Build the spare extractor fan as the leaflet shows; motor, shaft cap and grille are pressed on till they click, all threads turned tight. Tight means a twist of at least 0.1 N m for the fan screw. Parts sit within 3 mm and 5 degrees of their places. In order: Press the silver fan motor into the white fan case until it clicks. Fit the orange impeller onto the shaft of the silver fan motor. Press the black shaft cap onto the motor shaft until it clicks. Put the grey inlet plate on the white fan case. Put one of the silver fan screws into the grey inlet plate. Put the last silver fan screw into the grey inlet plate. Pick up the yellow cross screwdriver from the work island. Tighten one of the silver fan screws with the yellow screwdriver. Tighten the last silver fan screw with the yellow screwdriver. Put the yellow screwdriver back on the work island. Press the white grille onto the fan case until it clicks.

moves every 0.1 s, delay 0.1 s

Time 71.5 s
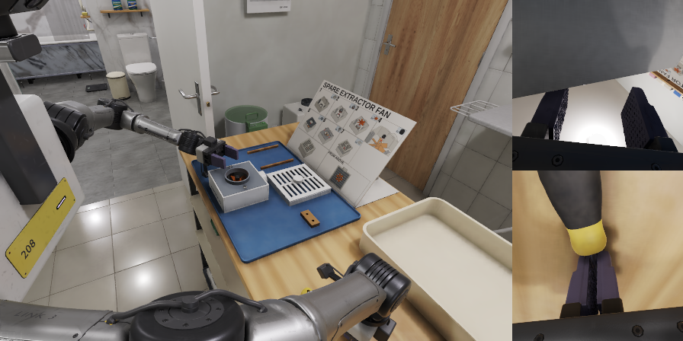C535 R550648317500600500569500572005e486572277 L482622443583501444556500583055e367606493

R495475506503501502500 L526479490504481510500
R489477513505502503500 L526482491503480511500e528513498
R484479519507502505500 L525485492503479511500e535526492
R479481525509503507500 L525485491504479511500e545534486
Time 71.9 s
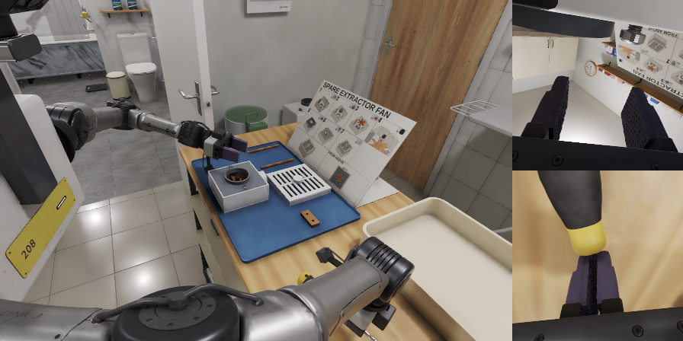C535 R547638321497600505570498571005e485566275 L492614439593516468532503595055e376608494

R475483530511504508500 L527484490504479511500e555535481
R471482535512505509500 L523480489502482513500e560525480
R467480540514506511500 L514475487498487514500
R463478544516506512500 L503472482492493517500
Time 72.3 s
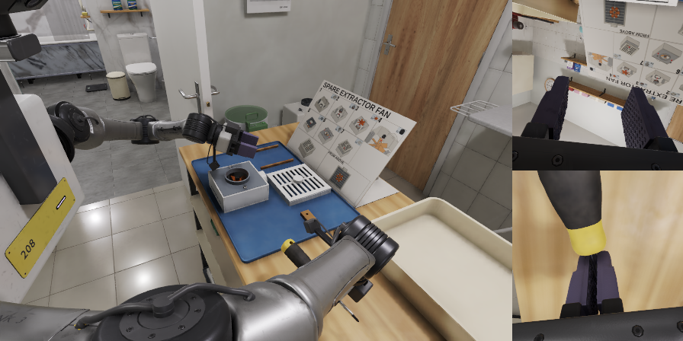C535 R538632332488598518574497567005e484563273 L502608435595531492507502600055e397621487

R462478546517506512500 L494472474485498522500
R462477546517507512500 L488471467480501527500
R463476545516507512500 L487470465478502528500
R463476545516507512500 L486470464479501529500
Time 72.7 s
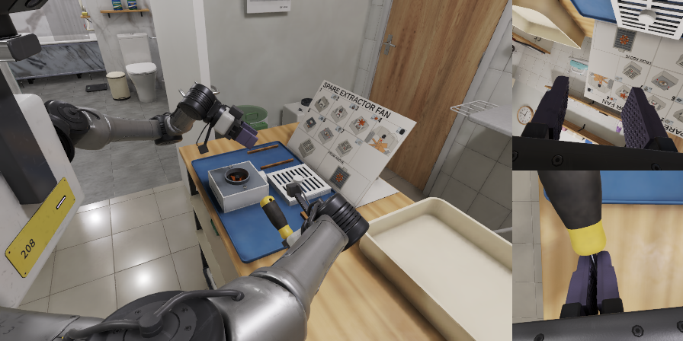C535 R520621353474586544582495557005e483562270 L499594422579560486498525597055e420617481

R463477545517506512500 L485470465481499531500e551469479
R463477545517506512500 L484470465484498532500e542455487
R463475545517507512500 L484469466485497533500e534447490
R466477542515506511500 L486471469487497530500e525451492
